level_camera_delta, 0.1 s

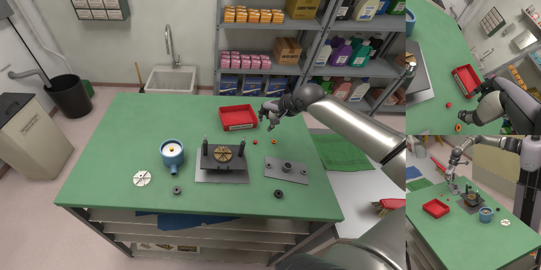R 212 477 482, 0 100 1, -38 -1 93, 23, tips 13 15 105, 13 64 106, 6 37 62, -8 34 55. Base. Head -22 48. Camera 619, 0 74 67, 100 0 0

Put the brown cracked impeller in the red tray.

R449460475500505500499t500500500i500500500m500500500r500500500 B500500500
